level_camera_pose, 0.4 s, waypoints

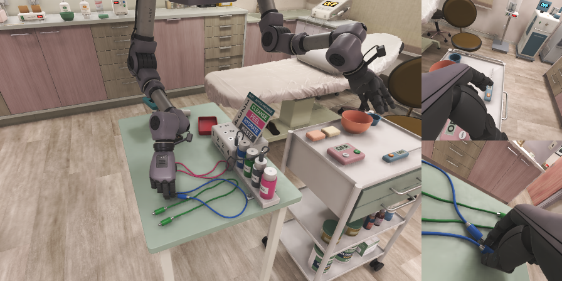R -128 607 591, -2 100 0, 7 0 -100, 11, tips 14 31 125, 21 57 126, 5 57 126, -11 40 66, -27 37 59. L 528 361 699, 36 71 -61, -68 -25 -69, 96, tips 15 12 123, 26 -105 124, 5 -106 125, -16 -106 122, -40 -102 103. Base. Camera 623, 0 57 82, 100 0 0
R468652398498600500507500400011t500500500i500500500m500500500r500500500l500500500 L632590425536571439432475431096t500500500i500500500m500500500r500500500l500500500 B500500500

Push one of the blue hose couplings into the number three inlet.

R468652398499600500508500400000t506540479i498480490m500482489r500500495l500500497 L632590425535572440432476431096
